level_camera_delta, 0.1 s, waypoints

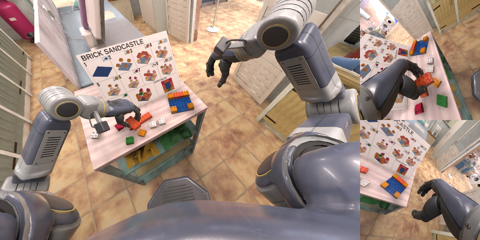R 131 295 371, -1 100 1, -37 -2 93, 48, tips 15 15 124, 23 78 125, 6 79 125, -10 40 66, -21 39 59. L -201 435 269, 0 100 0, -66 0 -75, 25, tips 17 -27 124, 24 -67 125, 7 -68 125, -10 -43 56, -22 -42 51. Base. Camera 1389, 0 84 54, 100 0 0

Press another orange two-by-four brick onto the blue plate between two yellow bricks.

R501500500500500500500t500499500i500500500m500500500r500500500l500500499 L500500500500500500486t505462482i497523492m498518492r501501501l500500500 B499419594
